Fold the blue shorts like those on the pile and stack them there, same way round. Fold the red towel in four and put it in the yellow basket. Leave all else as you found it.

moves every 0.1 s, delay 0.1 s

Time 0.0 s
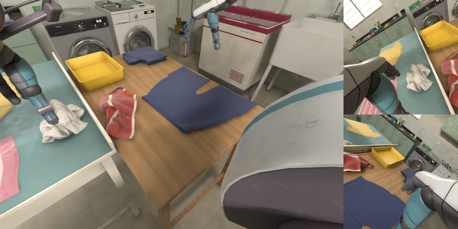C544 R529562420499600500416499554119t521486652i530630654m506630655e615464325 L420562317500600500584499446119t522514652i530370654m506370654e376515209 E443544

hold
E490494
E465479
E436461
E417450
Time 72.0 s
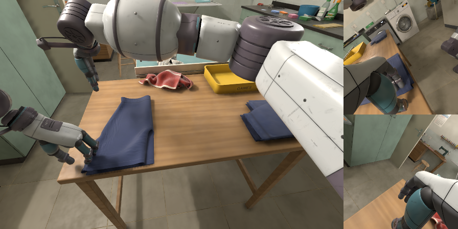C542 R422580384500600500450500587055t521520653i530596655m506595654e549534338 L425611317500600500401500483031t522468653i530417655m506416654e338570224 E490542

L487495498499497500500
L489490498499496500500
L490487498500495500500
L492485498500495500500
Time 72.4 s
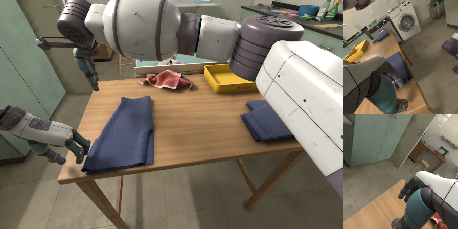C542 R422581384500600500450500587055t521520653i530596655m506595654e549534339 L420609316500600500402500479031t522468653i530417655m506416654e336567220 E490542

L493485499500494500500
L494485499500493500500
L495486499500493500500
L496485499500494500500
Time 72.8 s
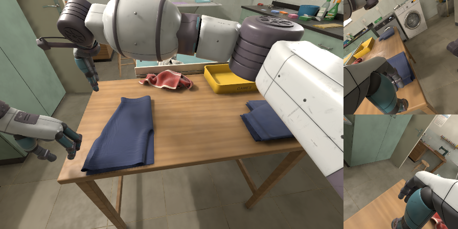C542 R422581384500600500450500587055t521520653i530596655m506595654e549534339 L416603316500600500405500470031t522468653i530417655m506416654e335563216 E490542

L496485499500494500500
L496485499500493500500
L497485500500493500500
L498484500500493500500
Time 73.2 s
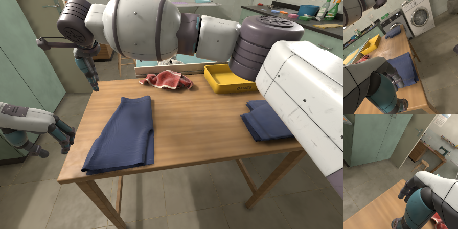C542 R422581384500600500450500587055t521520653i530596655m506595654e549534339 L415596315500600500408500460031t522468653i530417655m506416654e334559213 E490542

L498485500500494500500
L499487499500495500500
L500490499500497500500
L500493500500498500500
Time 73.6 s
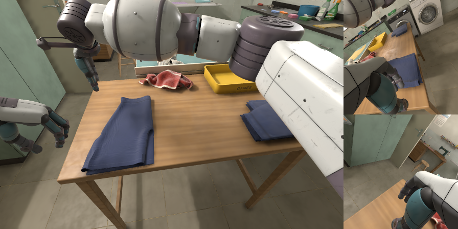C542 R422580384500600500450500587055t521520653i530596655m506595654e549534339 L414589315500600500413499451031t522468653i530417655m506416654e333556212 E490542

hold
hold
hold
B499499500
B497494500
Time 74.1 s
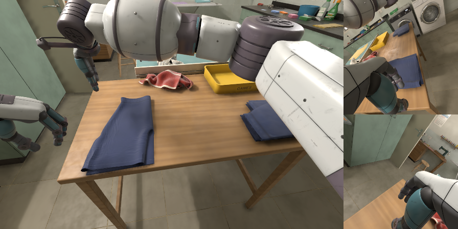C542 R422581384500600500450500587055t521520653i530596655m506595654e549534339 L414588315500600500413499450031t522468653i530417655m506416654e333556212 E490542

B494488500
B492482500
B489477499
B487473499
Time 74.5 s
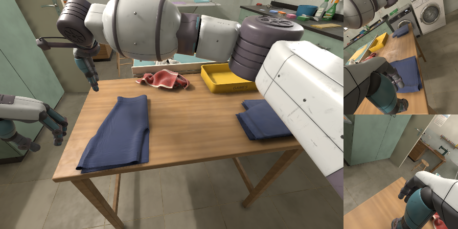C542 R422581384500600500450500587055t521520653i530596655m506595654e548534339 L414588315500600500413500450031t522468653i530417655m506416654e332556212 E490542

B485469500
B483466500
B483465499
B483465499
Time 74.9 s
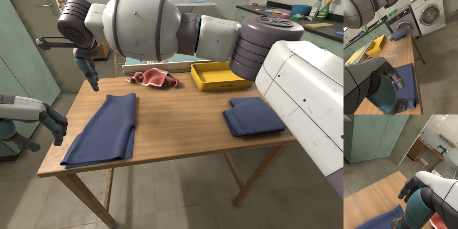C542 R422581384500600500450500587055t521520653i530596655m506595654e547534339 L414588315500600500413499450031t522468653i530417655m506416654e331556212 E490542

B483466500
B484468500
B486472499
L499500500 B488476499
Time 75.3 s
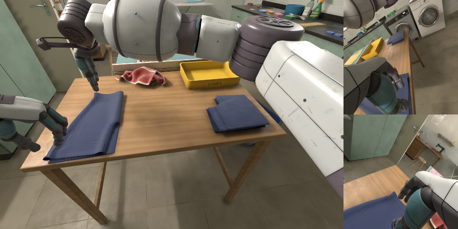C542 R422580384500600500450500587055t521520653i530596655m506595654e549534339 L414588315499600500413499450031t522468653i530417655m506416654e333556212 E490542

B491480500
B493485500
B496491500
hold
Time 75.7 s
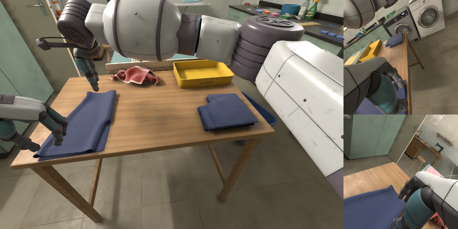C542 R422580384500600500450500587055t521520653i530596655m506595654e548534339 L414588315499600500413499450031t522468653i530417655m506416654e332556212 E490542

hold
hold
hold
hold
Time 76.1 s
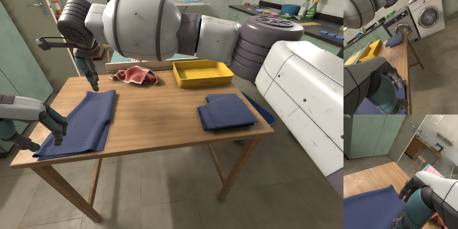C542 R422581384500600500450500587055t521520653i530596655m506595654e550534338 L414588315500600500413499450031t522468653i530417655m506416654e333556211 E490542

R500501502500501500500 L497499501500499500500
R498504505 L491498503500497500500t500502500i500498500m500498500
R495507508500503500500 L483497506500495500500
R494509510499504500500 L477495508500493500500
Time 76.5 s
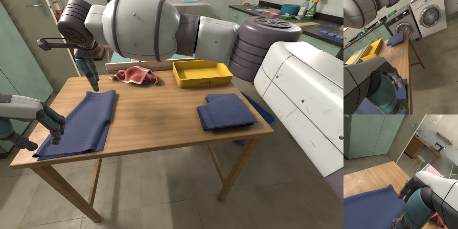C542 R421582385500600500451500587055t521520653i530596655m506595654e548534339 L411587316500600500415499448032t522468653i530416655m506416654e333556211 E490542

R494511513499505500500 L472494510500491500500t500502500i500498500m500498500
R494512515500505500500 L469493511500490500500
R493512516500505499500 L468493511500490500500t500503500i500497500m500497500
R492512515499505499500 L468493512501490500500t500501500i500499500m500499500
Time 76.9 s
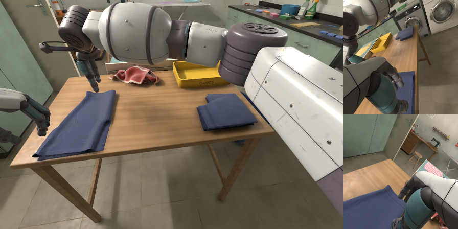C542 R419586391500600499458501591055t521520653i530596655m506595654e543537338 L399585320500600499423499437037t521470653i530413655m506413654e332553207 E490542

R492512515500506500500e483503498 L468493512501490500500t500504500i500496500m500496500
R493512515500506500500e485503497 L468493511500490501500t500501500i500499500m500499500
R494512516500506500500e484504497 L468493511500490501500t500505500i500496500m500496500
R493513516500505500500 L468493512501490500500t500501500i500499500m500499500
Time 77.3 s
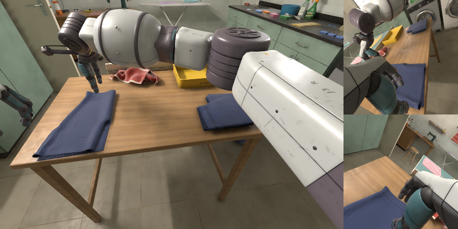C542 R415592398501600497466503594055t521520653i530596655m506595654e535539337 L385582325500600499433499426042t521473653i530411655m506410655e332551204 E490542

R493513516500505500500 L468493512501490500500t500505500i500496500m500496500
R492512516500505500500 L468493511500490501500t500501500i500499500m500499500
R493512515500506499500 L469493511500490501500t500504500i500496500m500496500
R493512515500506499500 L469493511500490500500t500501500i500499500m500499500
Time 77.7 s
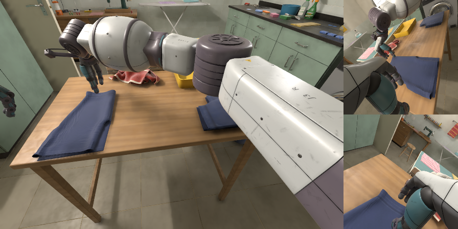C542 R412597405501600496474504596055t521520653i530596655m506595654e527542335 L370579330500600499445499416048t521476653i530408655m506407655e332550204 E490542

R494511514500505500500 L471493510501491500500t500504500i500496500m500496500
R495510512500504500500 L475494509501492501500t500501500i500499500m500499500
R496507509500503500500 L482496507500494501500t500504500i500496500m500496500
R497504505500502500500 L488498504
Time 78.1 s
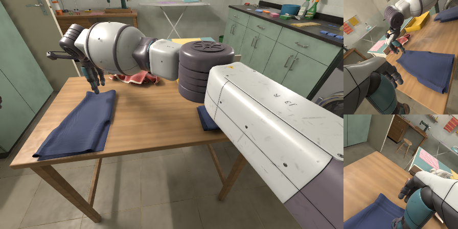C542 R410602410501600494481506598055t521520653i530596655m506595654e518544333 L359576335500600500456500410054t521479653i530405655m506404655e332550204 E490542

R499501503 L495499502500499500500e500497500
R500500501
hold
hold
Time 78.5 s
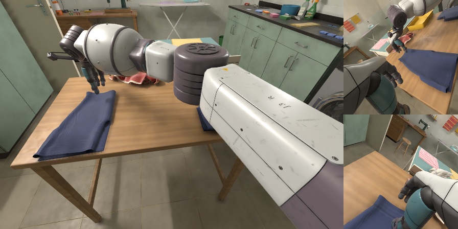C542 R409603412501600494482506598055t521520653i530596655m506595654e515545332 L357576336500600499458500409059t521481653i530402655m506402655e332550205 E490542

hold
hold
R499499500 L499500500
hold
R499500500
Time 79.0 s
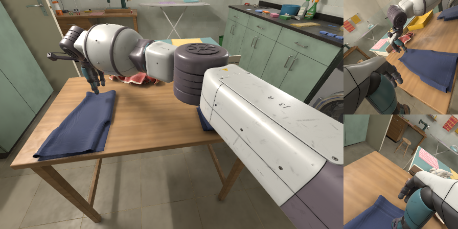C542 R409603412501600495482505598055t521520653i530596655m506595654e515545332 L356576336500600499458500409059t521481653i530402655m506402655e332550205 E490542

hold
hold
hold
R500502500
R500506500
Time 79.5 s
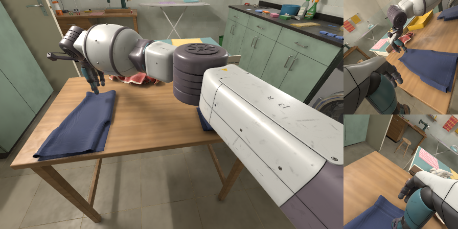C542 R409603412501600495482505598055t521520653i530596655m506595654e515545332 L356576336500600499458500409059t521481653i530402655m506402655e332550205 E490542

R499511500
R499514500
R499515500
R500514500501500500500e500504501
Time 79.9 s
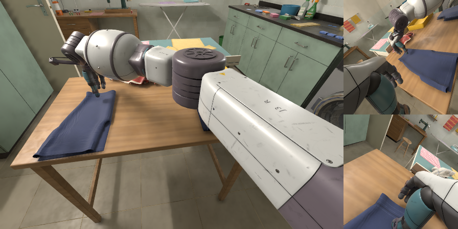C542 R409608412501600495482506598055t521520653i530596655m506595654e514548331 L356576336500600499458500409059t521481653i530402655m506402655e332550205 E490542

R500511500
R500507500
hold
hold
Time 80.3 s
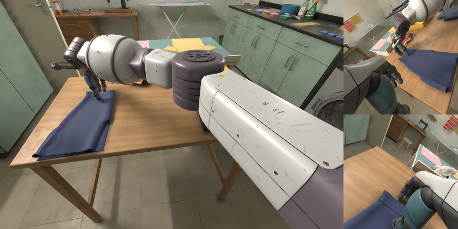C542 R408612412501600495482505598055t521520653i530596655m506595654e514549331 L356575335500600500458500409059t521481653i530402655m506402655e332550205 E490542

hold
R500501500
R500503500
R500504500
R500504500
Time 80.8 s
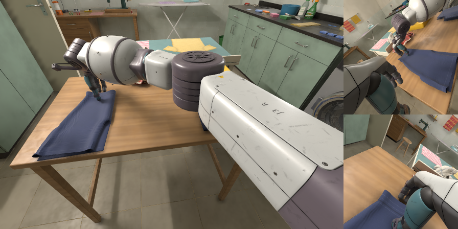C542 R408612412501600495482505598055t521520653i530596655m506595654e514549331 L356575335500600499458500409059t521481653i530402655m506402655e332550205 E490542

R500504500
R500504500
R500505500
hold
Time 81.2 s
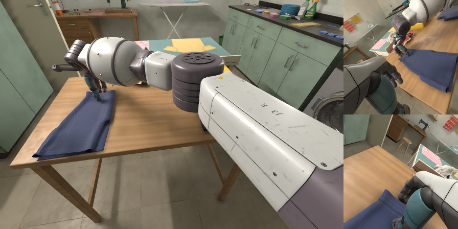C542 R408613412501600496482504598055t521520653i530595655m506595654e514550331 L356575335500600500458500409059t521481653i530402655m506402655e332550206 E490542

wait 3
Rt501501499
Ri500501500
hold
hold
Rt500503500i500497500m500497500
Rt500505501i500495500m500495500
Rm500495500
Ri500495500m500495500
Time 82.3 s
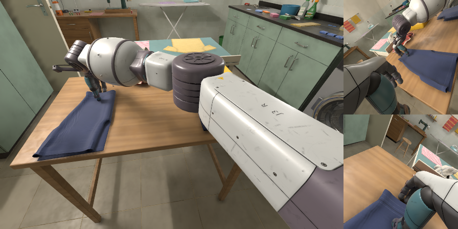C542 R408613412500600496482504598052t521521653i530595655m506593654e514550331 L356575335500600500458500409059t521481653i530402655m506402655e332550206 E490542

Rt500505500i500495500m500495500
Rt500506500i500495500m500495500
Ri500495500m500495500
R500505500t500506500i500495500m500495500
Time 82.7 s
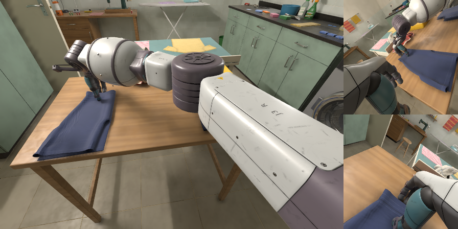C542 R408613412501600496482504598045t521523654i530590655m506587654e514550331 L356575335500600500458500409059t521481653i530402655m506402655e332550206 E490542

Rt500507499i500495500m500495500
Rt500507499i500494500m500495500
Rt500508499i500494500m500495500
R500506500i500494500m500495500
